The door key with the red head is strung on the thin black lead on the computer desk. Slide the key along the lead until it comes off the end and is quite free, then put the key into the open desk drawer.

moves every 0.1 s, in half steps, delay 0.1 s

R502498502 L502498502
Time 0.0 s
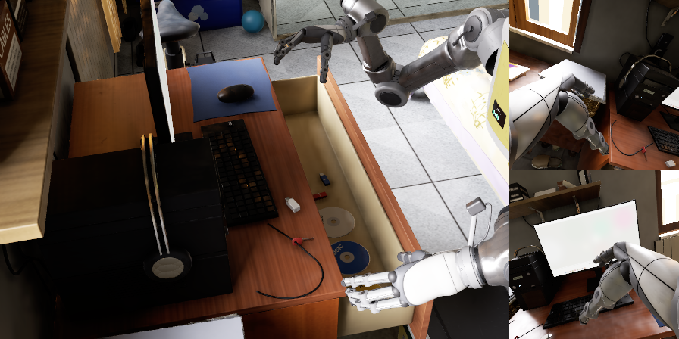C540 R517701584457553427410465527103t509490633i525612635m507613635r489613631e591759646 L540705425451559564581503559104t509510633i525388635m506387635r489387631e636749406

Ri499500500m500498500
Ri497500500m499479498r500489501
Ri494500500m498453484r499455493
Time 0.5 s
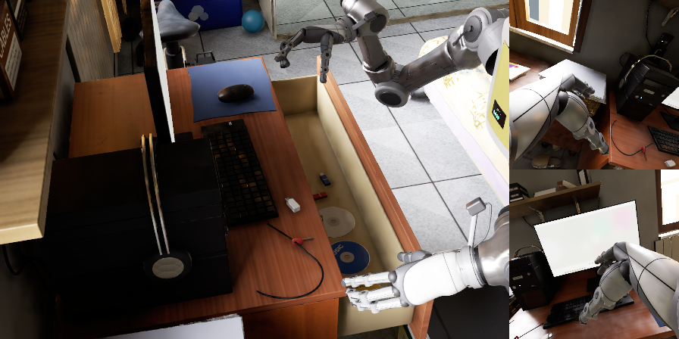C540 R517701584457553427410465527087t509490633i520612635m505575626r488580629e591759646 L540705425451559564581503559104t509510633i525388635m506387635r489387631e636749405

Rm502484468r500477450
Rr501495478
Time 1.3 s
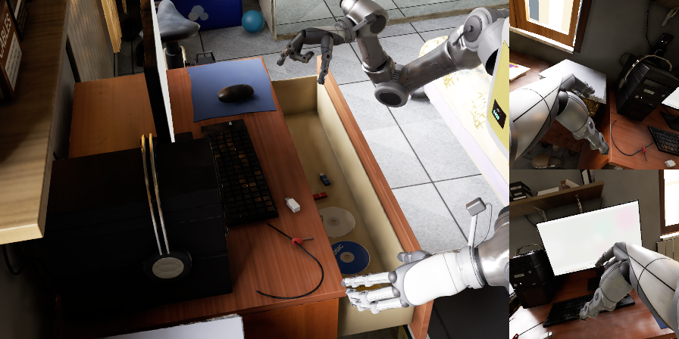C540 R517702582458554428410463524062t510497634i516602636m507547580r489544571e590759646 L540705425451560564581503559104t509510633i525388635m506387635r489387631e636749405

R505508450522484514500t502510500i500490500e487494495
R506510443524480517500t502510500i500490500e482494492
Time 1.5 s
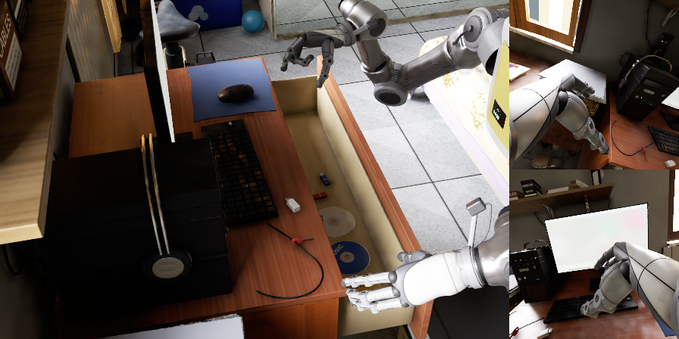C540 R518703578459558430411457517052t511503634i516595636m507547580r489544571e590758646 L540705425451560564581503559104t509510633i525388635m506387635r489387631e636749405

R507510439526478517500t502510500i500490500e478490493
R504512437526478517500t502510500i500489500e472486494
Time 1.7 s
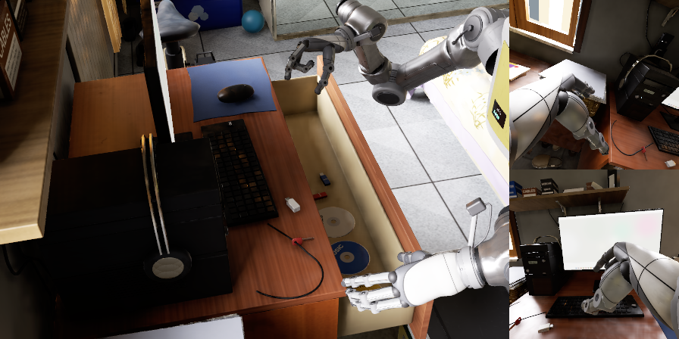C540 R518704571460562432413451506042t512509634i516589636m507547580r489544571e588758646 L540705425451560564581503559104t509510633i525388635m506387635r489387631e636749405

R504510437526478517500t502510500i500495500e470482495
R507512439526480517500t502509500i500495500e470482493
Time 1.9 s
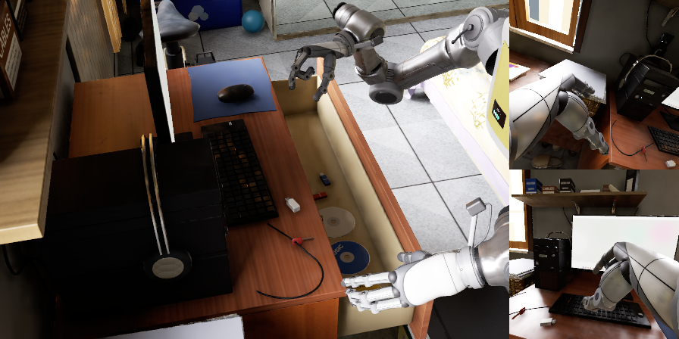C540 R518706564462566436416446494033t513515634i516582636m507547580r489544571e585756645 L540705425451560564581503559104t509510633i525388635m506387635r489387631e636749405

R507510439526480517500t500504500i501491499m500500499e467480489
R506512437526478517500t500496500i500498500m500500499e464480488
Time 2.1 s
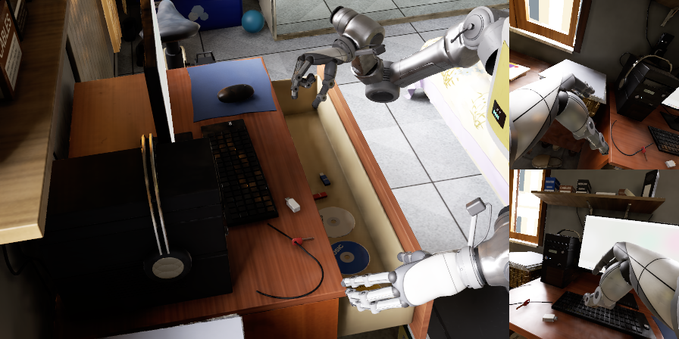C540 R519707558462570440420442482026t514521634i517580636m507547580r489544571e581754644 L540705425451560564581503559104t509510633i525388635m506387635r489387631e636749405

R504512437526478517500t500498500m500500501e462478486
R504514437526478517500t500503500i499503500m500500501
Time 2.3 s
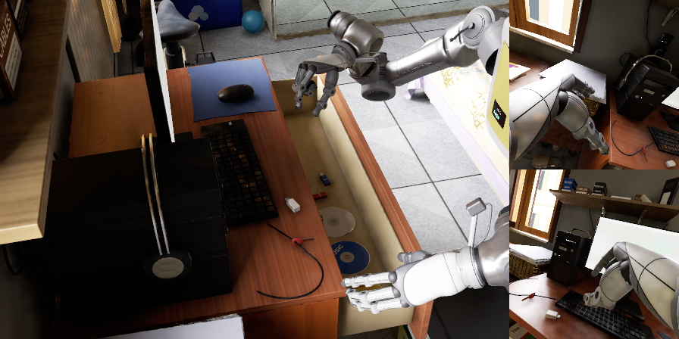C540 R519709551462574444426440470027t513519634i517577636m507547580r489544571e578752643 L540705425451560564581503559104t509510633i525388635m506387635r489387631e636749405

R506514437526478517500t501516498i501486497m500500499r500500498e455454500
R506514437526478517500t500501500i499500500m500500499r500499500e450432515
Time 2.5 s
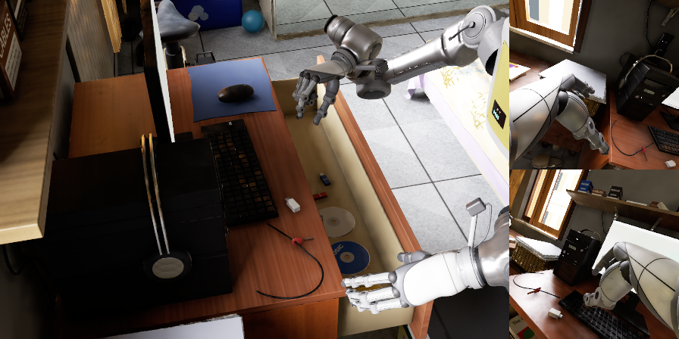C540 R519711544462577449433439458025t514521634i517578635m507547581r489544571e573749641 L540705425451560564581503559104t509510633i525388635m506387635r489387631e636749405

R507516439526478517500t500498500r500500501e449420518
R507518439526478517500t499495501i499507501m500500501r500500501e446416508
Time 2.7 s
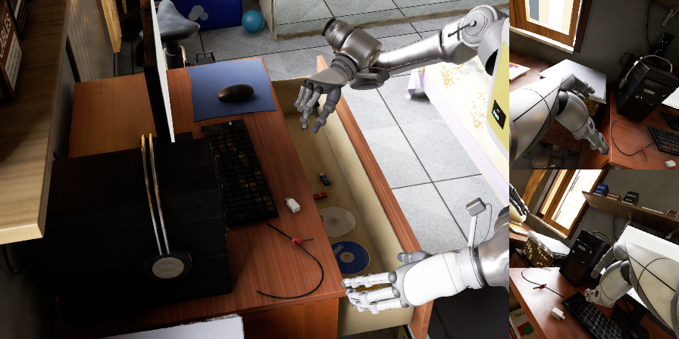C540 R520713538461580454440440447018t515526634i517574635m507547579r489543571e568742643 L540705425451560564581503559104t509510633i525388635m506387635r489387631e636749405

R506520437526480517500e444412498
R506520437526480517500e446414488
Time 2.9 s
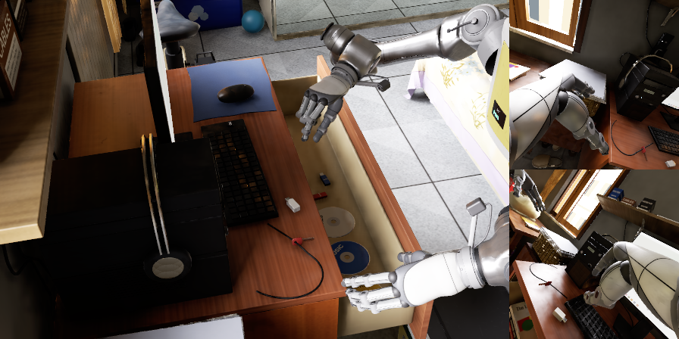C540 R520715531459582459449442437023t514523634i516578635m507547580r489543571e562733644 L540705425451560564581503559104t509510633i525388635m506387635r489387631e636749405

R508520437526478517500e447416475
R507522439526478517500e448414471
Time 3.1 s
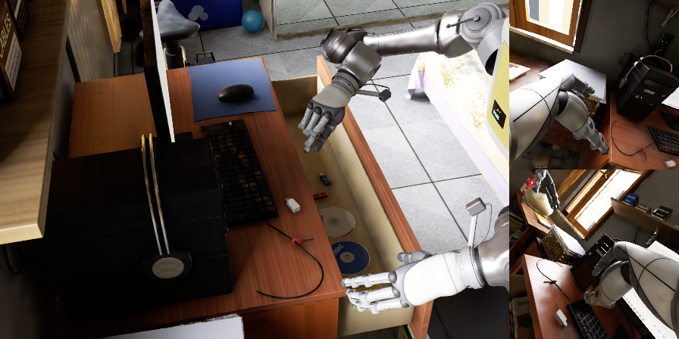C540 R521718524457583464457446427023t514523634i516578635m507547580r489543571e556724642 L540705425451560564581503559104t509510633i525388635m506387635r489387631e636749405

R507522439526478517500e450414462
R507522439526478515500e454414449
